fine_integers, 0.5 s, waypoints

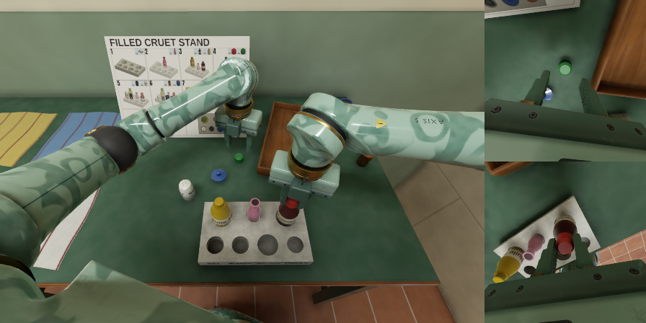R 391 -5 923, 0 0 -100, 1 -100 0, 27. L 543 171 875, 0 0 -100, 1 -100 0, 49. Base. Head 19 52. Camera 151 25 1332, 58 20 -79, 33 -94 0
39091,-549,92270,-31381,-117,2,2658,54295,17125,87522,-31395,-164,48,4940,0,0,0,3342,9057

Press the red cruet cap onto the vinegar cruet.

39100,-627,92212,-31377,-122,-3,4958,54315,17130,87492,-31364,-170,29,4940,1,1,0,3348,9056
